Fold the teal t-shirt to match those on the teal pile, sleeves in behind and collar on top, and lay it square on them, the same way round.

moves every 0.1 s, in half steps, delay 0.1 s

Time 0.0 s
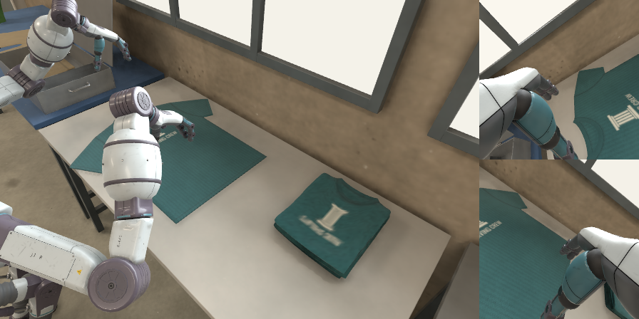C542 R445671453500600500567500574119t521486652i530630654m506630655e433680338 L370649561500600500433500426119t521513652i530370654m506370654e270673559

hold
R509498494500502500500
R524494484500506500500
R539490476498510500500
R546486470498512500500
R552486469498512498500
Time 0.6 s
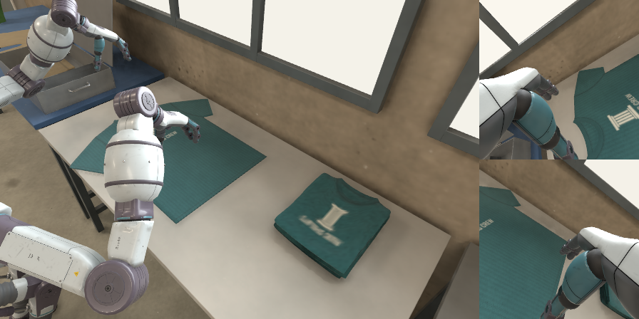C542 R451669449499600500571501570119t521486652i530630654m506630655e432679336 L370649561500600500433500426119t521513652i530370654m506370654e270673559

R555484467498514498500
R561484462498516498500
R564482459500516498500
R568480457500518498500
R572478454498518498500
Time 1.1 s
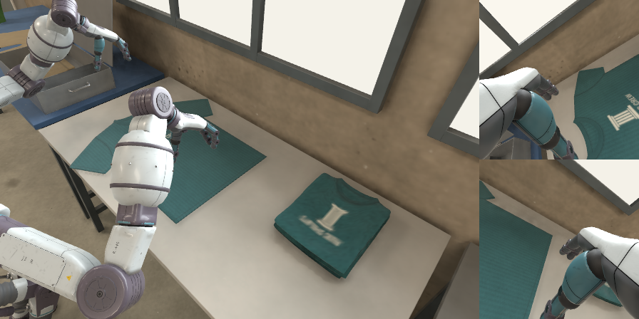C542 R467665439500600498580501560119t521486652i530630654m506630655e431675331 L370649561500600500433500426119t521513652i530370654m506370654e270673559

R576478453496518499500
R578480453497520496500
R580478453497520496500
R581478451497520496500
R583476448497522496500
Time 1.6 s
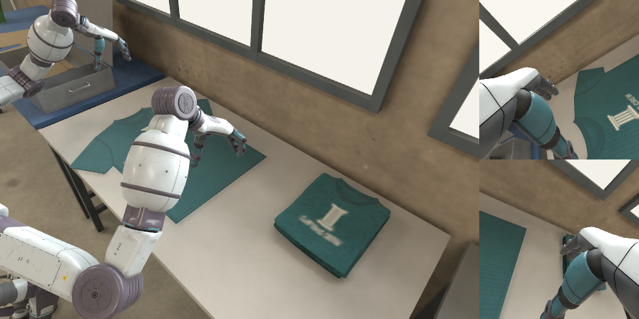C542 R488659426500600496589502545119t521486652i530630654m506630655e431671329 L370649561500600500433500426119t521513652i530370654m506370654e270673559

R583478448495522497500
R581478451496520499500
R580478453498520498500
R578478453497520496500
R578478453495520497500e506474515
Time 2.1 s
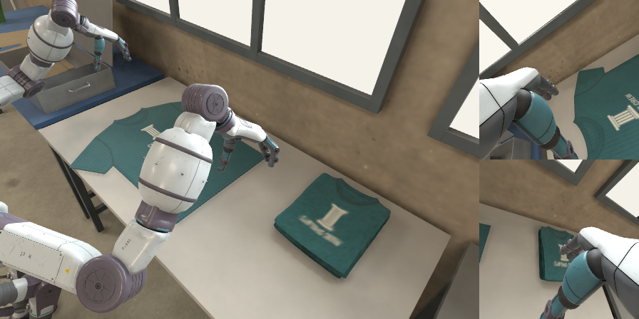C542 R509653412499600494596502527119t521486652i530630654m506630655e433667333 L370649561500600500433500426119t521513652i530370654m506370654e270673559

R574478456497518496500e506474515
R570478458497518494500e507474517
R567482461497516494500e506470515
R563482464497516496500e505470515
R557484465497514496500e505472515
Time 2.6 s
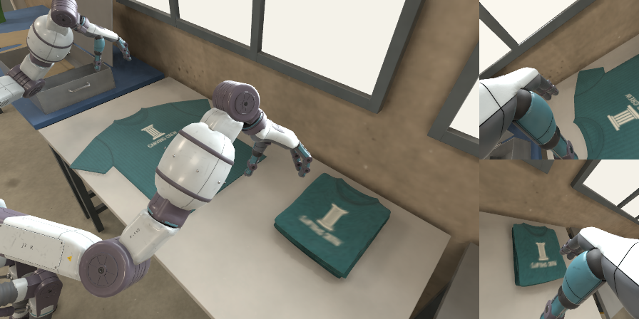C542 R528648400499600492599502511119t521486652i530630654m506630655e435660338 L370649561500600500433500426119t521513652i530370654m506370654e270673559

R552486469497512496500e504468514
R546486472497512496500
R541486477497510496500
R528492485497506496500e504482512
R513498494e500488498
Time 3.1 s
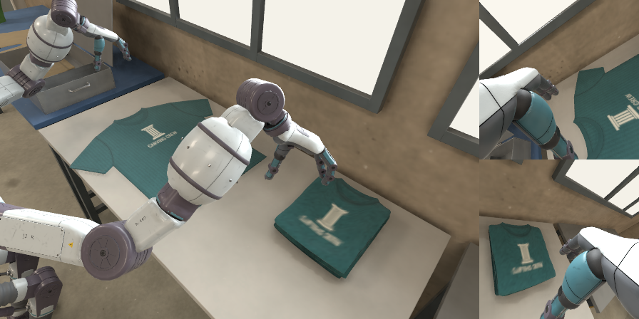C542 R541644392499600490600501500119t521486652i530630654m506630655e436653344 L370649561500600500433500426119t521513652i530370654m506370654e270673559

R502498500500502498500
hold
hold
B499498500
B497494500
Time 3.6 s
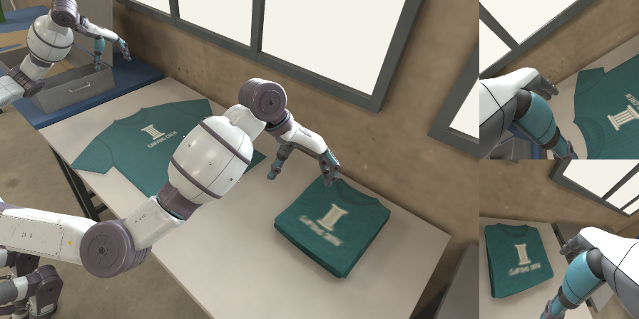C542 R542644392500599490600500498119t521486652i530630654m506630655e436651344 L370649561500600500433500426119t521513652i530370654m506370654e270673559

B494487500
B491481500
B488475500
B485471500
B484468500
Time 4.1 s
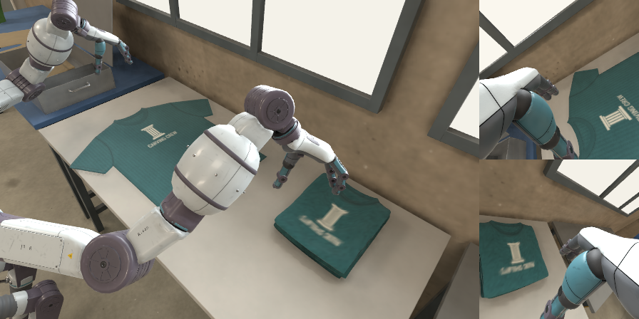C542 R545644383500599490600500498119t521486652i530630654m506630655e439651336 L373649552500600500433500426119t521513652i530370654m506370654e273673551

B483465500
B483464500
B483465500
B483466500
B484469500
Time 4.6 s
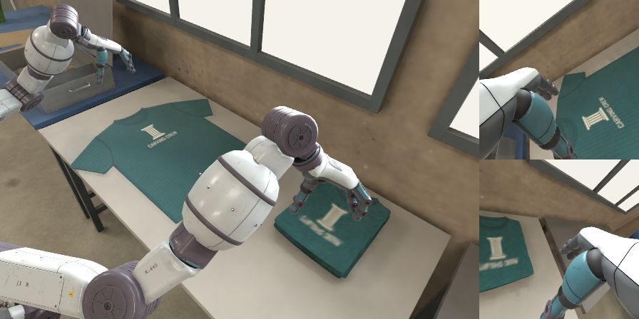C542 R553644363500599490600500498119t521486652i530630654m506630655e447651317 L381649532500600500433500426119t521513652i530370654m506370654e280673532

B487472500
B489477500
B492483500
B495489500
hold
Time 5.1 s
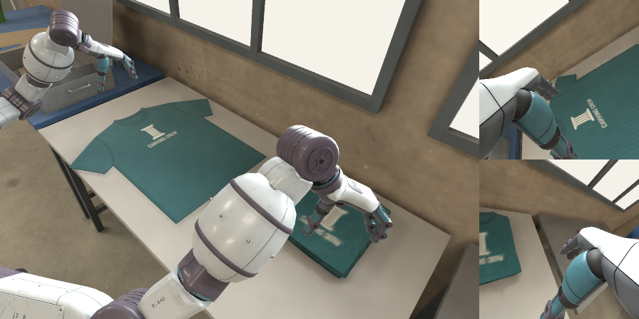C542 R559645350500600490600500498119t521486652i530630654m506630655e453651303 L387649519500600501433500426119t521513652i530370654m506370654e286673518

hold
hold
hold
hold
hold
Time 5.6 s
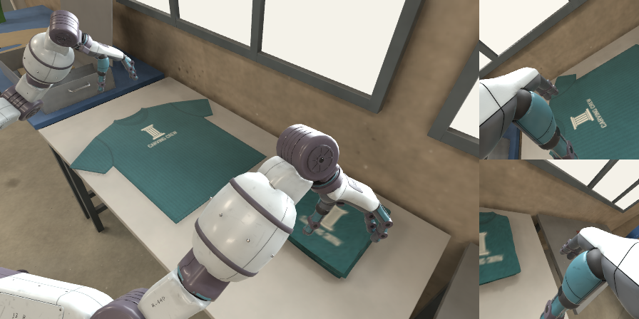C542 R559644350500599490600500499119t521486652i530630654m506630655e453651302 L386649519500600500433500426119t521513652i530370654m506370654e287673517

R489500520500496500500t500501500i500499500m500499500 L500502514t500499500i500501500m500501500e485490505
R478500542500494500500m500498500 L499506531m500502500e463472512
R473500557500492500500t500506502i500496501 L496506539t500496501i500502501e458468513
R471502559502490502500t500502501i500499501m500498500 L496508541t500498501m500503500e459470511
R470504564502490502500 L499508543m500502500e459470509
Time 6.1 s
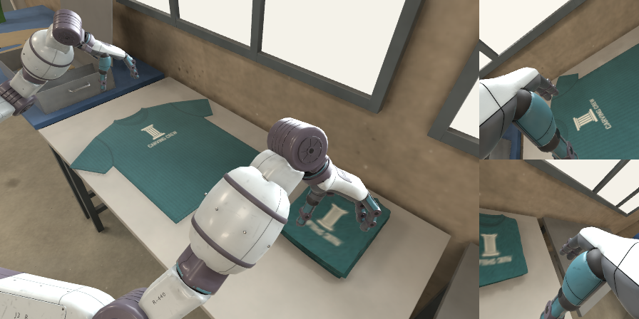C542 R554644359500600490600500503118t521489653i530627654m506629654e454652303 L387650525500600500433500426119t522511652i530372654m506372654e281669519

R468508566502490502500t500501500i500499500m500497500 L499510545t500498501i500503501e461472508
R467508570502488502500t500501500 L498512549m500502500e470488505
R465508574500486502500t500502500 L498516553500502498500t500497500e484500503
R464510579502486502500t500501500 L501516555t500499500i500499500m500501500
R463516583502486502500t500508502i500502499m500497500 L500520553t500492502i500504501m500503500
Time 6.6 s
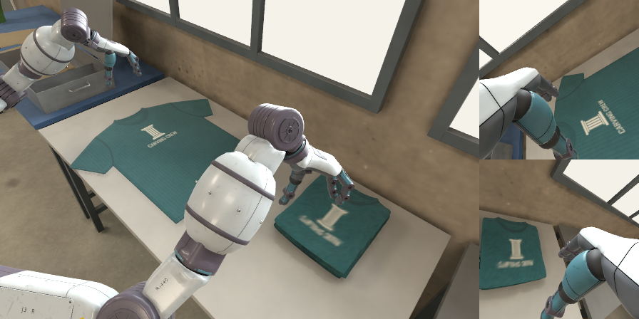C542 R545646378501600491599501514112t521491653i530621656m506626654e455654307 L386654537500600500432500427112t522508653i530375655m506375654e274664520

R463516583502486502500t500500501i500506498m500499500 L501522555t500499500i500499500m500502500
R463518585502486502500t500502500i500503498m500496500 L501524555t500497499i500501499m500505500
R463522585502484502500i500504498m500496500 L501526555t500500499m500504500
R463526587502484502500t500502499i500503498m500495500 L501526555t499498499i500501499m500505500
R464528589502484502500t500503500 L503528554502502500500t499498500i500502498
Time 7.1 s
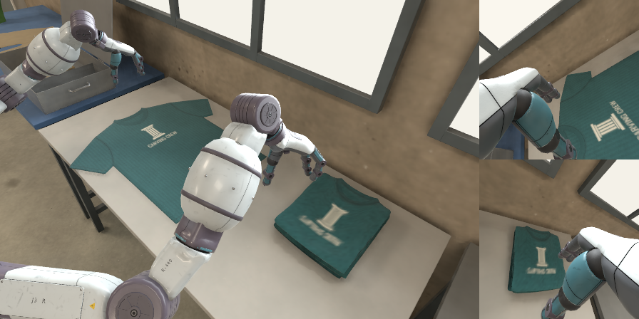C542 R536651400501600493596501528105t521495654i529618657m506621654e456657315 L387660552500600500432500427103t522504653i530381657m506380654e272666520

R464530589502484502500t500504500i500503498m500496500 L505530554t500493501i500495499
R466534589504482501500m500499500 L506532552t501480501i500504500m500506500
R465536587504482501500t500511501i500502499m500496500 L506534550t500498500i500495499m500503500
R467538584502482502500t500500499i501510497m500499500 L508536547t500501499i500501498m500504500
R469538586502482502500t500502499i501507497m500495500 L509536545t499505499i500498497m500503500e506504499
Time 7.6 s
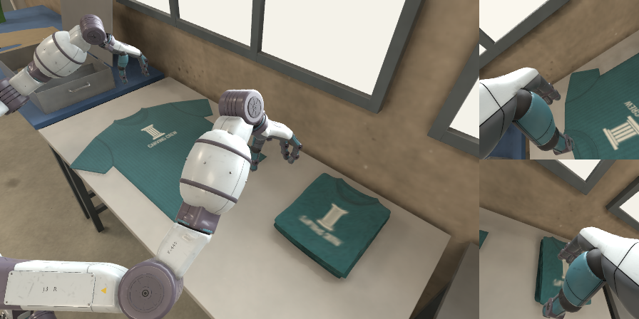C542 R526660424501600495590501543093t522503654i529615657m506617654e457661326 L388668566500600500431500428087t522493654i529384657m506385654e273669520

R471540584502484502500t500500499i501504497 L511536543i500502497m500504500
R471542582504484499500t500504500i500498498m500495500 L511536541500502500500t500497500i500505499m500504500
R474544577504482499500e496530541 L512540537t500497500i500504500m500503500
R476544575504482501500t500504500i500495499m500496500 L514538534t500496500i500506500m500504500
R478544574502484502500 L515540532i500506500
